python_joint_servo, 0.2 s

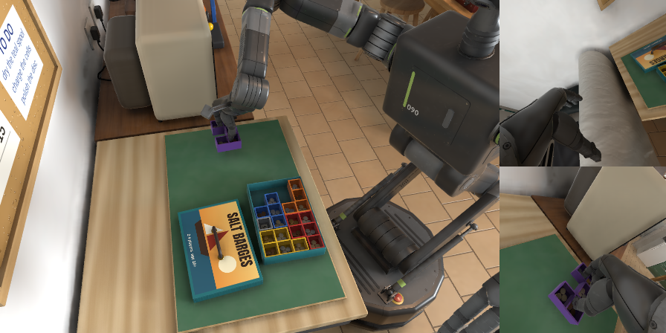R joints 125 43 -126 107 -98 98 -35, 481 -316 79, 0 0 -100, 5 -100 0, 23, tips 15 20 124, 15 73 125, 7 44 67, -10 41 60, -21 41 54. L joints 114 77 -68 116 86 -93 37, 437 357 282, 0 0 -100, -100 0 0, 96, tips 15 12 123, 21 -106 124, 4 -106 125, -13 -107 122, -28 -104 102. Torso joints 192. Base. Camera 779 348 765, -32 -57 -76, -87 49 0
right.servo_j([2.176, 0.750, -2.207, 1.871, -1.711, 1.715, -0.606])
right.gripper.move(0.023)
right.move_thumb(0.015, 0.020, 0.124)
right.move_index(0.015, 0.073, 0.125)
right.move_middle(0.007, 0.044, 0.067)
right.move_ring(-0.010, 0.041, 0.060)
right.move_little(-0.021, 0.041, 0.054)
left.servo_j([1.997, 1.349, -1.193, 2.020, 1.504, -1.621, 0.652])
left.gripper.move(0.096)
left.move_thumb(0.015, 0.012, 0.123)
left.move_index(0.021, -0.106, 0.124)
left.move_middle(0.004, -0.106, 0.125)
left.move_ring(-0.013, -0.107, 0.122)
left.move_little(-0.028, -0.104, 0.102)
torso.move(0.192)
base.move(0.000, 0.000, 0.000)

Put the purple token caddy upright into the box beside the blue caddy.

right.servo_j([2.218, 0.720, -2.165, 1.954, -1.737, 1.703, -0.708])
right.gripper.move(0.008)
right.move_thumb(0.015, 0.027, 0.123)
right.move_index(0.015, 0.068, 0.124)
right.move_middle(0.007, 0.044, 0.068)
right.move_ring(-0.011, 0.042, 0.060)
right.move_little(-0.021, 0.040, 0.054)
left.servo_j([1.996, 1.349, -1.194, 2.019, 1.503, -1.620, 0.651])
